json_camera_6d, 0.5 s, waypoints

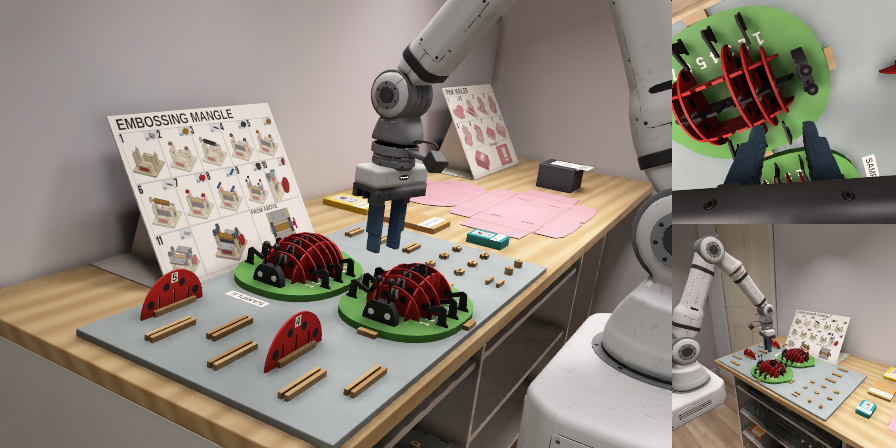R 72 28 1089, -10 96 28, -74 11 -66, 32. Base. Camera 459, 10 -95 -28
{"arm": {"position": [0.072, 0.028, 1.089], "rotation": [0.660, 0.271, -0.700, -0.744, 0.114, -0.658], "gripper": 0.032}, "base": [0.000, 0.000, 0.000]}

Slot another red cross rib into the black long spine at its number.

{"arm": {"position": [-0.090, 0.017, 1.060], "rotation": [0.107, 0.289, -0.951, -0.989, -0.068, -0.132], "gripper": 0.039}, "base": [0.000, 0.000, 0.000]}
